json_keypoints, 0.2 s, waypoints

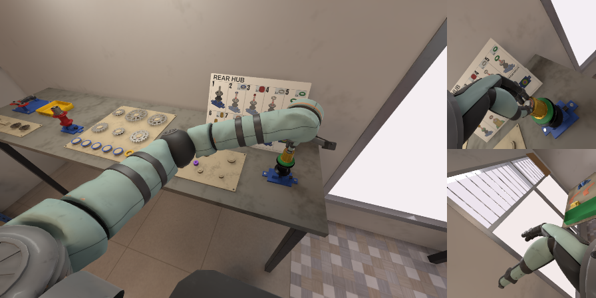R 345 -276 588, 96 27 9, 28 -96 -4, 81, tips 13 -10 103, 18 89 104, 3 90 105. L 542 -51 164, 4 0 -100, -100 3 -4, 12, tips 13 -27 104, 20 -51 105, 5 -51 105. Base. Head 18 41. Camera 109 25 548, 67 24 -70, 31 -95 -2
{"right": {"points": [229.8, -308.2, 578.0, 330.9, -227.4, 590.7, 358.7, -324.0, 586.3], "thumb": [12.6, -10.3, 103.3], "index": [17.8, 89.0, 104.3], "middle": [3.4, 89.6, 105.3]}, "left": {"points": [537.3, -50.7, 284.3, 526.0, -50.3, 163.8, 557.6, -51.3, 165.0], "thumb": [12.6, -26.8, 104.4], "index": [20.2, -51.4, 105.0], "middle": [5.2, -50.6, 104.9]}, "base": [0.0, 0.0, 0.000], "head": [0.318, 0.712]}

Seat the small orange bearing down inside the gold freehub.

{"right": {"points": [229.9, -308.5, 577.9, 331.0, -227.6, 590.5, 358.8, -324.2, 586.0]}, "left": {"points": [538.0, -50.8, 273.0, 526.5, -50.3, 152.6, 557.6, -51.3, 153.6], "thumb": [12.3, -27.2, 104.4], "index": [20.2, -51.5, 105.0], "middle": [5.3, -51.3, 105.7]}, "base": [0.0, -0.1, 0.000]}
